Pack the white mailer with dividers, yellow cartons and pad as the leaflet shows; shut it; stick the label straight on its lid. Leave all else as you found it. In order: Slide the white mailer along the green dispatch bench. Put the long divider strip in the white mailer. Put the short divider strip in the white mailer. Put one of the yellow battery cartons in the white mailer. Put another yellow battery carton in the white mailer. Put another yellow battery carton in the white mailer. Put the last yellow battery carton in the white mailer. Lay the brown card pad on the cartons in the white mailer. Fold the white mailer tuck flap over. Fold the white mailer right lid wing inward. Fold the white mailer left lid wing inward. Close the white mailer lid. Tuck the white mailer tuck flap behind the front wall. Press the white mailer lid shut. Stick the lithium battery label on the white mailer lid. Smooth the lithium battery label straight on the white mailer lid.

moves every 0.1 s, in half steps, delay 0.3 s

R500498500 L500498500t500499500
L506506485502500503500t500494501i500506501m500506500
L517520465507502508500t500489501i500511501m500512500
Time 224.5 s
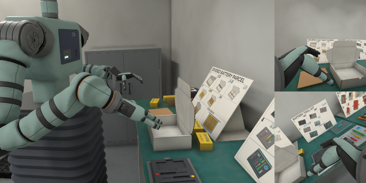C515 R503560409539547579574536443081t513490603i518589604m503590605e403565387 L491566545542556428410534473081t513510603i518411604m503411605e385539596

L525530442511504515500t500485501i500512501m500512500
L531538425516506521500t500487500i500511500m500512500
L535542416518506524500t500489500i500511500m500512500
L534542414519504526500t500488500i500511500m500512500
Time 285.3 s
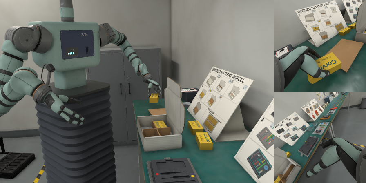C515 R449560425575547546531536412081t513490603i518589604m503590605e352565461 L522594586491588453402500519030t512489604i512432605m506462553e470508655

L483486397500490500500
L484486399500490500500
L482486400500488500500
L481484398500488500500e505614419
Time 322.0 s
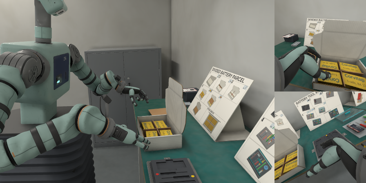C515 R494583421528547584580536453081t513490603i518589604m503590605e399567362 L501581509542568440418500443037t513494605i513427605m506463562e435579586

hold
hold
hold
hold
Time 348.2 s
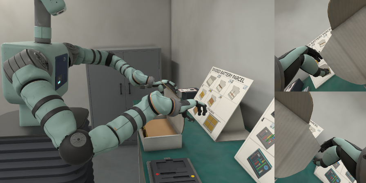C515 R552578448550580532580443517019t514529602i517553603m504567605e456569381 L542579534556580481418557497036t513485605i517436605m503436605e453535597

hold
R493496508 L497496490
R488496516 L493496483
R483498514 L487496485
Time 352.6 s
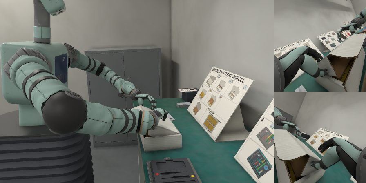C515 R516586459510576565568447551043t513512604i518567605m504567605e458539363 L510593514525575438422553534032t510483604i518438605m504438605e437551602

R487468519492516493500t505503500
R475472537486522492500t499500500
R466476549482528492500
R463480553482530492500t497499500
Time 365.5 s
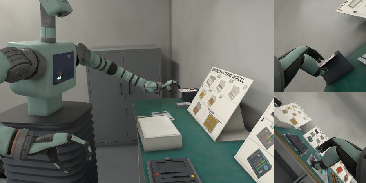C515 R461573368552585512582447520043t513512604i518567605m503567605e354530380 L566596625578562506440578484025t513480604i518442605m504442605e452553623

Lt500497500i500504500m500504500
Lt500497500i500504500m500505500
Lt500497500i500505500m500505500
Lt500496500i500505500m500505500
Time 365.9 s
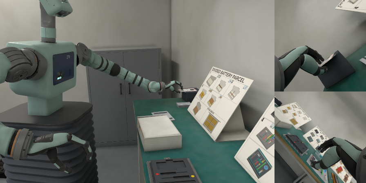C515 R461573368552585512582447520043t513512604i518567605m503567605e353530380 L571597625578562506440578484017t513477604i518447605m504447605e457555618

Li500505500m500505500
Lt500496500i500505500m500505500
L498498501t500496500i500505500m500499500
Li500504500m500499499
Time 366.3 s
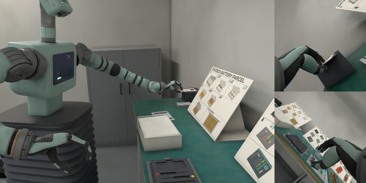C515 R461573368552585512582447520043t513512604i518567605m503567605e353530380 L571597625578562506440578484009t513474604i518451605m504452605e457555618

Lt500499500m500502499
Lt500495499i499504498m500504499
Lt500493498i499505497m500505499
Lm500504499
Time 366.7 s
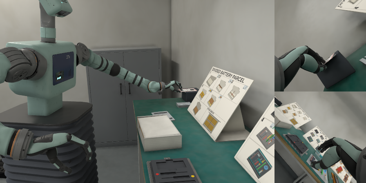C515 R460573368552585512582447520043t513512604i518567605m503567605e354530380 L571597625578562506440578484005t513471605i518456606m503453605e457555618

hold
hold
hold
L484476500t501492497i500503499m500504498
L466454496t501491497i500504499m500505498
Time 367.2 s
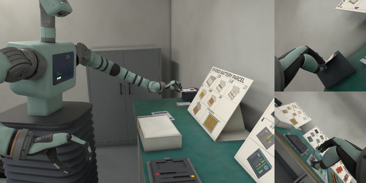C515 R461573368552585512582447520043t513512604i518567605m503567605e354530380 L571596625578562506440578484003t513472605i517458604m503454606e457555618

L447440484499500498500t501492497i500506498m500505498e441470550
L435432466i500506498e444462548
L439450440
L449474418i499506498
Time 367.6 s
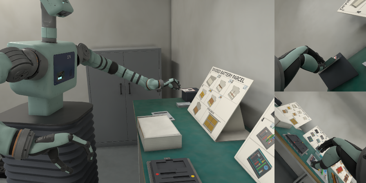C515 R461573368551585512582447520043t513512604i518567605m503567605e354530380 L566591625578562507440578484000t513467603i517458605m503457605e453552623

L460484405e489500504
L464490403500500500500t500492497e498510497
L464492403e501526490
L466492402e507534484
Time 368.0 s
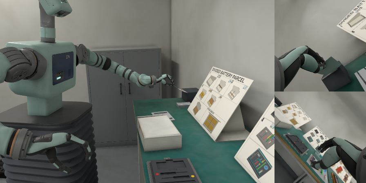C515 R460573368552585512582447520043t513512604i518567605m503567605e354530380 L554582610579561507440578483000t513467603i518459605m503457605e443546630

L466492402500500500500e512540477
L468492403e514546472
L470492402i499507497m501501500e516552463
L468492403499500498500e519556457
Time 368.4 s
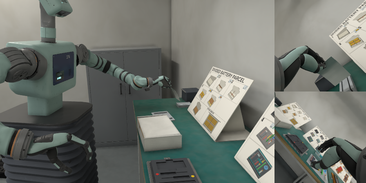C515 R461573368552585512582447520043t513512604i518567605m503567605e354530380 L546581588579561507440578483000t513467603i517459605m503457605e443551629

L468490403e520558450
L468492403500500500500e519558441
L468492403e520556434
L469492405e519552427
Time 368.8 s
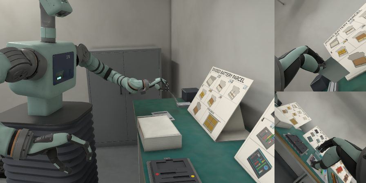C515 R461573368552585512582447520043t513512604i518567605m503567605e354530380 L539579566579561508441579483000t513467603i517459605m504457605e447562621

L469490405499500498500e519550423
L468490403e517546417
L469492405500500500500e515540413
L469492405e513534410
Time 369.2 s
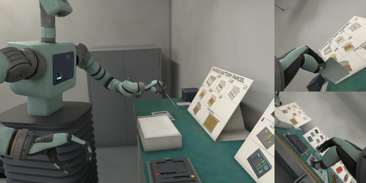C515 R461573368552585512582447520043t513512604i518567605m503567605e354530380 L533578544579561508441579483000t513467603i517459605m504457605e451575606

L468494406500500500500e508528408
L468494406e504520406
L468492406e502514407
L468494406498500501500e502508407
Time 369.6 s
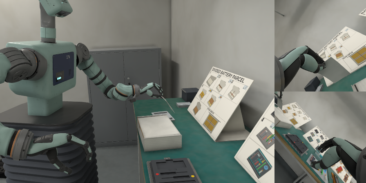C515 R461573368552585512582447520043t513512604i518567605m503567605e354530380 L526577522579561509441579482000t513467603i517459605m504457605e454584586

L469494409e504500410
L470492414500500500500e499496418
L473494432e494496432
L479498454e492496454
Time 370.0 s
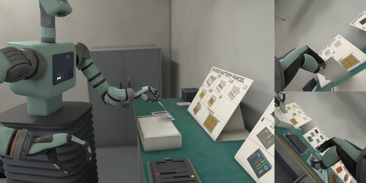C515 R461573368552585512582447520043t513512604i518567605m503567605e353530380 L519576500578561509441578482000t513467603i517459605m504457605e454588565

L487498477
hold
hold
Lt502493498i500507497
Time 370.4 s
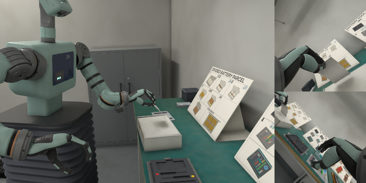C515 R461573368552585512582447520043t513512604i518567605m503567605e353530380 L514575486578561510441579482000t513467603i517459605m504457605e453587550

hold
hold
L499498503
L500498504
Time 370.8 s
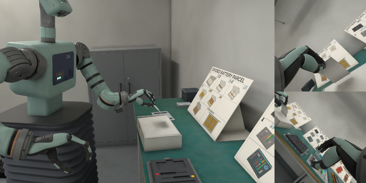C515 R461573368552585512582447520043t513512604i518567605m503567605e353530380 L514575486578561509441578482000t513467603i517459605m504457605e453587549

hold
hold
hold
R516498523500496500500
R535502549500490500500
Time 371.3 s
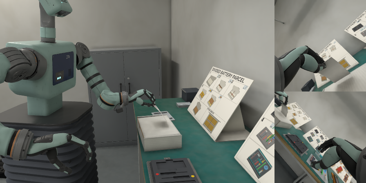C515 R461573368552585512582447520043t513512604i518567605m503567605e353530380 L514575486578561509441578482000t513468604i517459605m504457605e453587550

R549504567499486498500
R558506578499482498500
R561506583500480500500
R562506585502478499500
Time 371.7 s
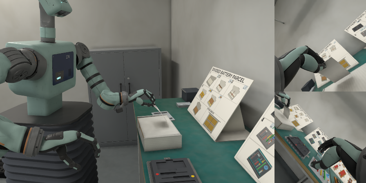C515 R466574375551585515581447524043t513512604i518567605m503567605e357530378 L514575486578561509441578482000t513468604i517459605m504457605e453587550

R562506585502478499500
R562506582499476498500
R563506584499476498500
R563506584502476499500e589534498 L499498503
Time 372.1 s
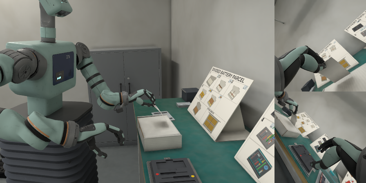C515 R480577393549584523576446536043t513512604i518567605m503567605e370531374 L514575486578561509441578482000t513468604i517459605m504457605e453587550

R562504585502476499500e588540505 L508508502500498500500
R563506586502476499500 L514518501503498501500
R564506585500476500500 L504520500
R564506585500476500500 L491520500
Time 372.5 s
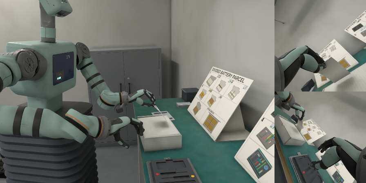C515 R494579411544584532568445549043t513512604i518567605m503567605e389536372 L514576486578562510441578482000t513468604i517459605m504457605e453587550

R563506586502476499500 L484518500
R563506586501476497500 L481518499
R562506585499478498500 L482518501
R562506585500480500500 L482518501
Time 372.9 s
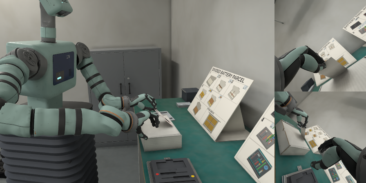C515 R509582430538583540558445560043t513512604i518567605m503567605e409543376 L515581486578562511441578482000t513468604i517459605m504457605e452587550

R561506583500482500500 L484520500
R558506578500482500500 L487520501
R547504563499486498500 L487520501e496504500
R530504550499492498500 L484520500e496504500
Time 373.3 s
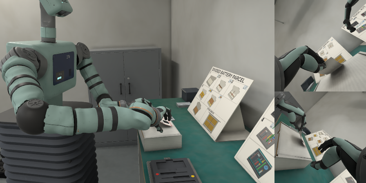C515 R523584449530583547546444569043t513512604i518567605m503567605e430549386 L511586485578562511441578482000t513468604i517459605m504457605e449589550

R514506549 L487522501
R502510556 L487522501
R496512562 L488520500
R496514566 L491518500
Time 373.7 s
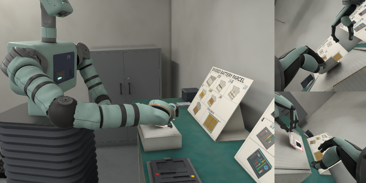C515 R532586462526583549539444573043t513512604i518567605m503567605e445551399 L508591485578562511441578482000t513468604i517459605m504457605e447591550

R497514568 L494512501
R497514564
R495516553
R496518541
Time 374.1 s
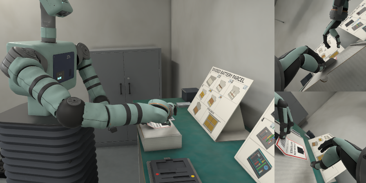C515 R532590476526583549539444573043t513512604i518567605m503567605e448554405 L506596485578562511441579482000t513468604i517459605m504457605e445592550

R497516527
R496514514
R496508505t500499500
R497506502
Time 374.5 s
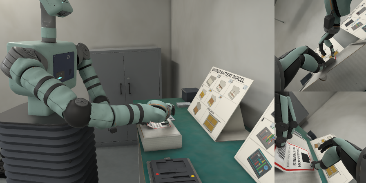C515 R532594487526583549539444573043t513512604i518567605m503567605e451556412 L506596485578562511441578482000t513468604i517459605m504457605e444592550

Rt500495501
hold
Rt501493501 Lt502493498i500506498
Lt501498499i500502499m500501500
Rt501492501 Lt500501500i500499500m500499500
Rt501491500 Lt500501500i500498500m500498500
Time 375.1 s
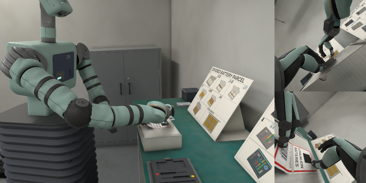C515 R532595488526583549539445573040t512515604i518567605m503567605e452557413 L506597485578562511441578482000t513468604i517459605m504457605e444592550

Rt501490500 Lt500502500i500497500m500497500
Lt500503500i500497500m500497500
Rt501489501 Lt500506500i500492500m500493500
Lt500513500i500486501m500487500
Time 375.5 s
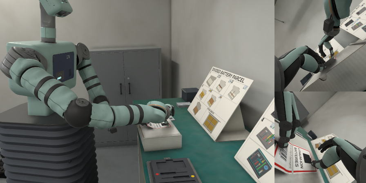C515 R532595488526583549539445573040t512515604i518567605m503567605e452557413 L506597485578562511441578482000t513469604i518458605m504456605e444592550

Rt501488501 Lt500520500i500481501m500484500
Rt501488500 Lt501527498i500480500m500482500
Rt501487500 Lt501534497i500480500m500481500
L496500500500500500500t501536496
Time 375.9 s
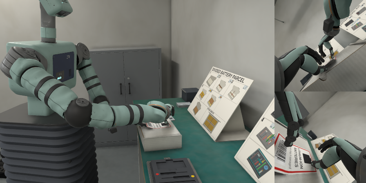C515 R532595488526583549539445573041t513514605i518567605m503567605e452557413 L506597485578562511441578482017t513477604i518448605m504446605e444592550

Rt501487500 Lt502537495
Lt502539493
Rt502486499 L494508497t501540492
L494510497
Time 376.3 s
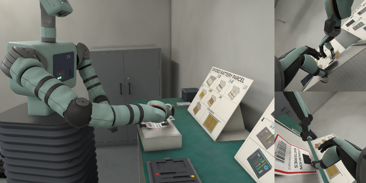C515 R532595488526583549539445573042t512513605i518567605m503567605e452557413 L507595485579561511441579482046t514484604i518426606m504426605e445591550

R497508499t502485499 L492512498t502538491
R482506496t503485500 L487510498t502537491
R465508495 L485508497t501536491
R459508493t504485500e472516475 L481506495t500534492
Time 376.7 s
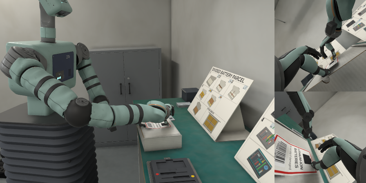C515 R532595488527583549539444573042t512513604i518567605m503567605e452557413 L506594485579561511442579482050t515487606i518425606m504425605e444592550

R457508492t505484500e472516475 L476504495t500532492
R455508493e474508474 L472500495t499530493
R456506495t506483500e476504474 L467494498t500527493
R456506495e477506476 L464480513t500525494
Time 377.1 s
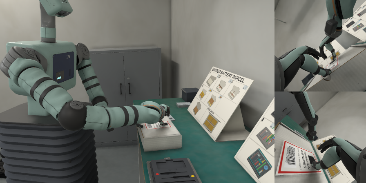C515 R525595487527583549539444573042t511513604i518567605m503567605e448558409 L503594485579561511441579482052t517489606i518425606m504425605e443592549

R453508494t506483500e476506477 L466464538t500520495
R454508496t506483499e477504479 L490452563t497499500
R459508500e479502482 L516446581t496488503e521496566
R468508513t506484499e491500492 L528446590t496487504e527492572
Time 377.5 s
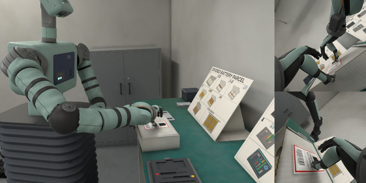C515 R517595486527583549539444573042t512513604i518567605m503567605e444557402 L497591487578561511441579482072t517510601i518425606m504425605e440594551

R476508527t505486499e505498504 L530446589t498491502e524488571
R484508537e514498513 L529446587e520486569
R491510542t506490500e518502520 L527448584e518482564
R507510537t506493500e517512527 L522460568e513484552
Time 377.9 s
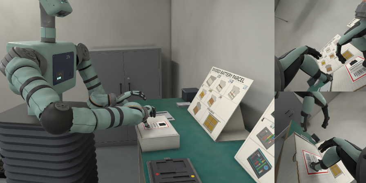C515 R510595487527583549539444573045t513510604i518567605m503567605e441555397 L500580505578562510440578482063t513500604i518425606m504425605e443594565

R524510530t506495500e514524533 L516470548e511488535
R535510522t503497500e509534536 L510484526
R543508515t500499500e505538536
R544508509503500498500t496500500e505536538
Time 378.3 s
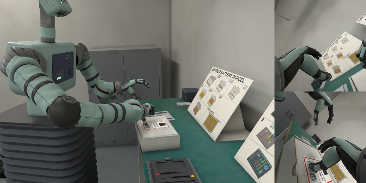C515 R510595493526584548539445574048t517506603i518567605m503567605e445552400 L505570521578562511441578482060t513497604i518425606m504425605e446590580

R545506507t494500500e507528537
R545504507t493499501
R543502508t493498501
R540500505t492498501
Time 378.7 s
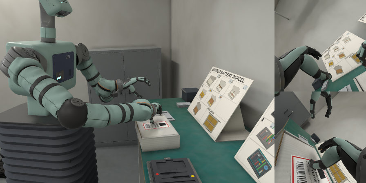C515 R518595496525583549539445574044t522511602i518567605m503567605e449556407 L506569523578561511441579482060t513497604i518425606m504425605e447589582

R537502504t492497501
R522502502t492496501
hold
R502502499t494494501
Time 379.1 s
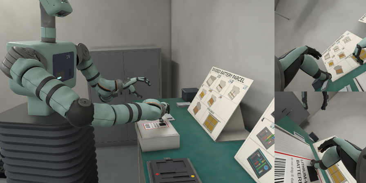C515 R528595497526583549539444573041t517514603i518567605m503567605e452558415 L506569523578561511441579482060t513497604i518425606m504425605e447589582

Rt495493501
Rt495492501
hold
Rt495491501
Rt495490500 L502500499
Rt495489500
hold
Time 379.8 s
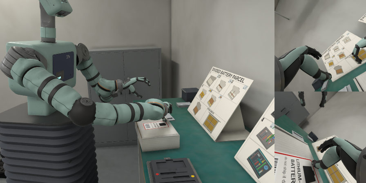C515 R531595498526583549539444573039t513516604i518567605m503567605e453558418 L506569523578561511441579482060t513497604i518425606m504425605e447589582

Rt495488500
Rt495487500
R500488496t495482500i500505500m500505500
R498460497t495476499i500508500m500508500
R483436491t497480498
R459422480t502497500
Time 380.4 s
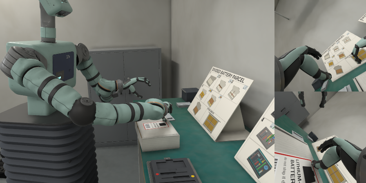C515 R531595498526583549539444573040t513515604i518567605m503567605e453558418 L506569523578561511441579482060t513497604i518425606m504425605e447589582

R435424470t504507501
R420432465t504510502m500501500
R414440461t503507501
R417444462
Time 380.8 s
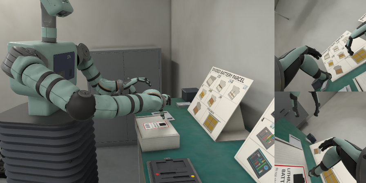C515 R527583495527583549539444573069t508493603i518575605m503575605e454549409 L506569523578561511441579482060t513497604i518425606m504425605e447589582

R427450468
R443460477
R464474488
R483488498
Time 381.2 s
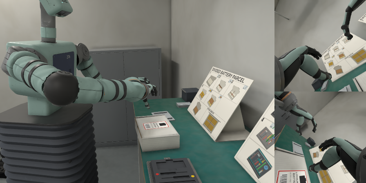C515 R510570487527583549539444573060t512502605i518575605m503575605e446531392 L506569522578561511441579482060t513497604i518425606m504425605e447589582

hold
hold
hold
hold
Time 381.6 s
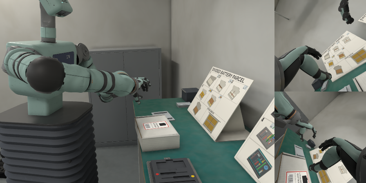C515 R501565483527583549539444573060t513503605i518575605m503575605e441522387 L506569522578561511441579482060t513497604i518425606m504425605e447589582

hold
hold
hold
hold
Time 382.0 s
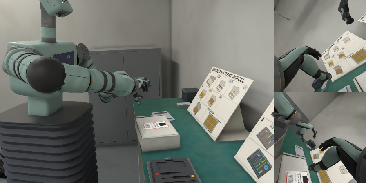C515 R501565483526583550539444573060t513503605i518575605m503575605e441522387 L506569522578561511441579482060t513497604i518425606m504425605e447589582

hold
hold
hold
hold
